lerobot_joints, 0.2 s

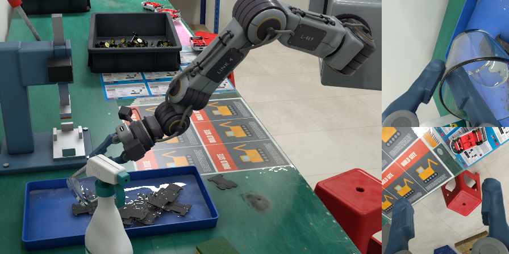R joints 155 0 4 75 8 -80 -4, 447 -211 361, 0 0 -100, 0 -100 0, 72. L joints 124 34 -2 90 5 36 -103, 536 476 133, 80 42 -43, -38 -20 -90, 2. Torso joints 411. Base. Camera 198 1383 713, 14 -88 -46, -98 -17 3
{"right_j1.pos": 155.5, "right_j2.pos": -0.3, "right_j3.pos": 3.9, "right_j4.pos": 75.4, "right_j5.pos": 7.7, "right_j6.pos": -80.0, "right_j7.pos": -3.9, "right_grip.pos": 100, "left_j1.pos": 124.0, "left_j2.pos": 34.5, "left_j3.pos": -2.5, "left_j4.pos": 90.4, "left_j5.pos": 5.3, "left_j6.pos": 36.1, "left_j7.pos": -102.7, "left_grip.pos": 3, "t1.pos": 411.0, "forward.pos": 0.0, "left.pos": 0.0, "turn_left.pos": 0.0}

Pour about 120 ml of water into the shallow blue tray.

{"right_j1.pos": 155.4, "right_j2.pos": -0.3, "right_j3.pos": 3.9, "right_j4.pos": 75.3, "right_j5.pos": 7.7, "right_j6.pos": -80.1, "right_j7.pos": -3.9, "right_grip.pos": 100, "left_j1.pos": 127.2, "left_j2.pos": 33.1, "left_j3.pos": -1.8, "left_j4.pos": 84.5, "left_j5.pos": 10.6, "left_j6.pos": 16.7, "left_j7.pos": -101.8, "left_grip.pos": 0, "t1.pos": 411.1, "forward.pos": -0.3, "left.pos": 0.1, "turn_left.pos": 0.0}
